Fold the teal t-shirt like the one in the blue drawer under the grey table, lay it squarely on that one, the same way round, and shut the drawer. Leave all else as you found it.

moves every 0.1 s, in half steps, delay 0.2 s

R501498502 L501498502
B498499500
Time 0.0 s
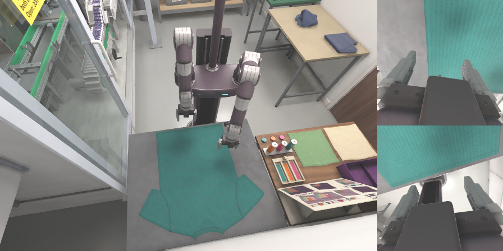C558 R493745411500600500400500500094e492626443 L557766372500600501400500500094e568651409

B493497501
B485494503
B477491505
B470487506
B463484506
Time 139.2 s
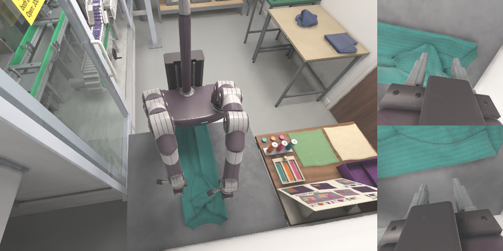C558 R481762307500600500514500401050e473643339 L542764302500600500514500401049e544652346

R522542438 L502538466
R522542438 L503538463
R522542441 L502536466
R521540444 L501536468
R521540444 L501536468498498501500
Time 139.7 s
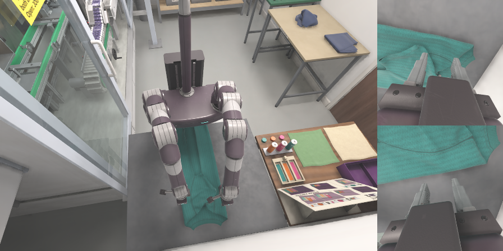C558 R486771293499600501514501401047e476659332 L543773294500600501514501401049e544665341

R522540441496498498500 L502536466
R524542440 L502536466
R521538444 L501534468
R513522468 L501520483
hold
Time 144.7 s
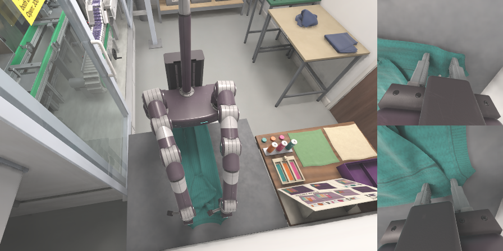C558 R492793275500600500515500401038e477692328 L544793285500600500515500401037e545690338

hold
hold
hold
hold
R498504508500500500490 L498504508500500500490
R496504517500500500490 L497504514500500500490
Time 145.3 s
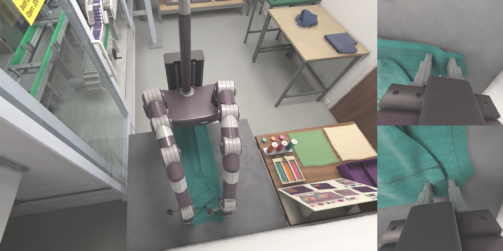C558 R492793277500600500515500401034e477691328 L544793286500600500515500401033e545689338

R496504517500500500495 L498504515500500500496
hold
hold
hold
R500504507502500499490 L500504507500500500490
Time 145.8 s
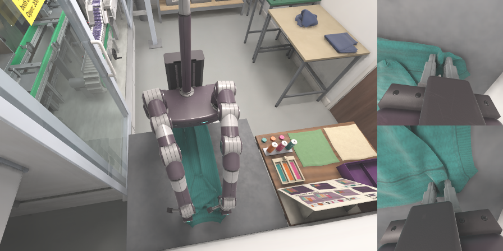C558 R492793278500600499515499401020e477688328 L544793287500600499515499401020e544687338

R498504511502500499490 L499504513500500500490
R497504514500500500495 L499504513502500499495
R498506511500500500495 L499504510502500499495
hold
R499504506
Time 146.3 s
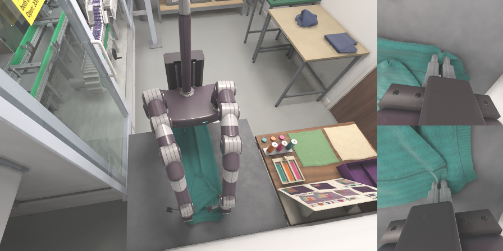C558 R492793280500600499515499401005e477687328 L543793289500600500515500401005e544686338

hold
R499504506501500502490
L500504504501500502490
hold
hold
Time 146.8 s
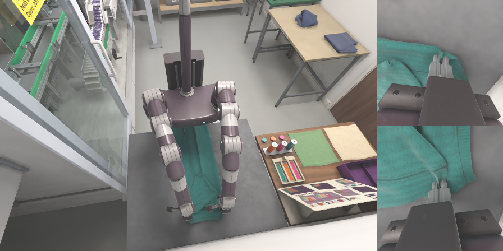C558 R492792280500600499515499401004e478686328 L543793289500600500515500401004e544686338

R497486514502500499500 L500486514
R496468524504500500500 L496468524
R495458529 L495458529
R494458532 L495458534502500499500
R494458535 L496460535
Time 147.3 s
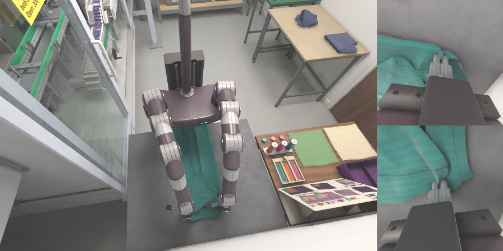C558 R491787283500600500515500401004e478678328 L543788292500600499515500401004e544678339

R495460534 L495462534
R495462534500500500500 L494460532500500500500
R494464535 L495462534
R494462535497500499500 L495464534497500499500
R494464535 L495466536
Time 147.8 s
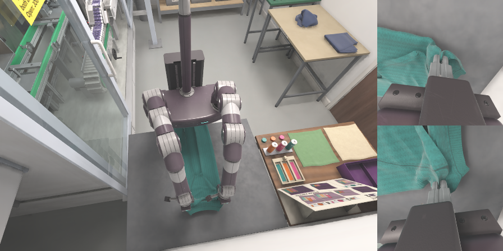C558 R490777292501600500515500401004e478663331 L542778301500600499515499401004e543663342

R494464535497500499500 L495464536497500499500
R494464535 L495464536
R494464535497500499500 L495464536498500501500
R494466535 L494466535497500499500
R494464535497500499500 L495466534497500499500
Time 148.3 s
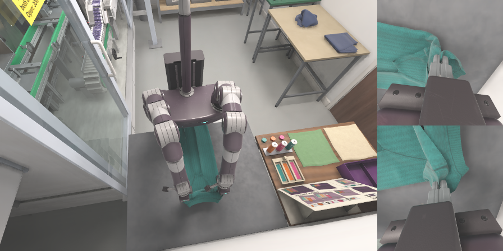C558 R488768301502600496515496401004e477650336 L540769310500600496515496401004e542651348

R494464535 L496464535497500499500
R495464536497500499500 L495464536
R495466536 L494466535497500499500
R495466536497500499500 L494466535496500500500
R494466535497500499500 L495466536
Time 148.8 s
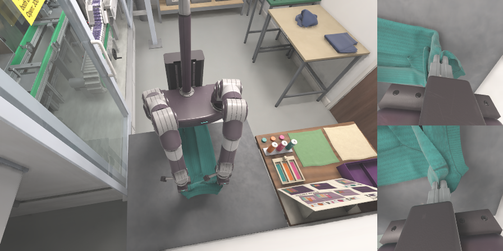C558 R487758311502600493515493401004e476639343 L539759320501600493515493401004e541640355

R494466535497500499500 L495466536497500499500
R495466536497500499500 L495466536496500500500
R493466538497500499500 L495466536496500500500
R495466536497500499500 L493466538497500499500
R495466536496500498500 L493466538497500499500
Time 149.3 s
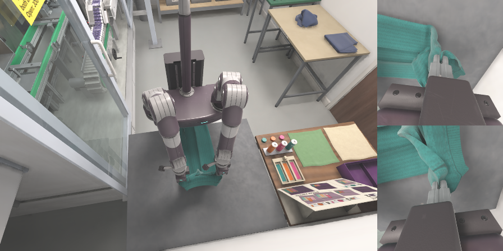C558 R485750319503599490515490402004e474629352 L537751328500599489515489402004e540630364

R494466535496500498500 L495468536496500500500
R493470538496500498500 L496470538496500500500
R492474540496500500500 L495474541496500500500
R493476542494500499500 L493476542496500500500
R495476544494500499500 L492478543493500500500
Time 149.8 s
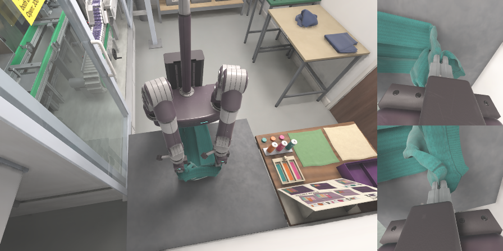C558 R484741329505599486515485402004e471620362 L536742338500599485515485402004e540622375

R493478545494500499500 L493478545493500500500
R493480542494500499500 L493478542496500500500
R496488527 L496486527497500499500
hold
R500502500500500500500
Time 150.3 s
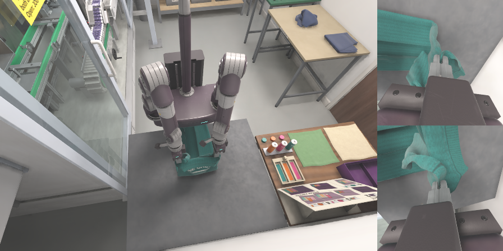C558 R482736339506598481514480403004e468615373 L534737348500598479515480403004e540618388

R501500497
L500500500
hold
hold
hold
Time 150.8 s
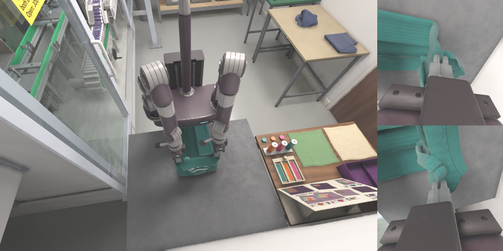C558 R482736339506598481514481403004e468615373 L534738348500598480515480403004e540618388

hold
hold
hold
hold
R499498503
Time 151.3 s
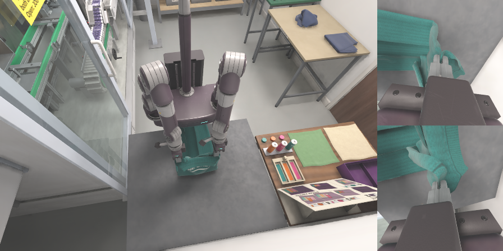C558 R482736339506598481514481403004e468615373 L534737348500598480515480403004e540618389

hold
hold
hold
hold
hold
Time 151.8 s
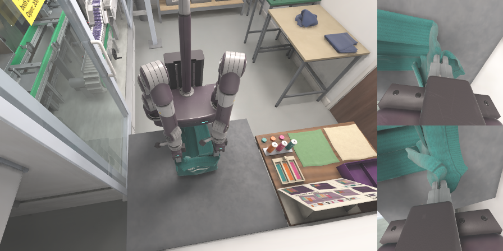C558 R482736339506598481514481403004e468615373 L534737348500598480515480403004e540618389

R500498500
R499498498 L500498500 B499500500
R501498497 L501498497 B498500500
R500498496 L501498494 B497500500
R501498494 L501496494 B496500500
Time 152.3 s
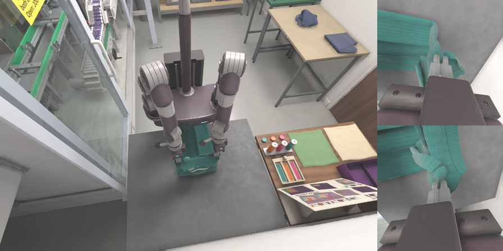C558 R482736339506598481514481403004e468615373 L534738348500598480515480403004e540618389

R502496492 L502496492 B495500500
R501496490 L501498490 B494500500
R500498488 L502498489 B493500500
R500498486 L503498486 B492500500
R502496485 L503498486 B492500500
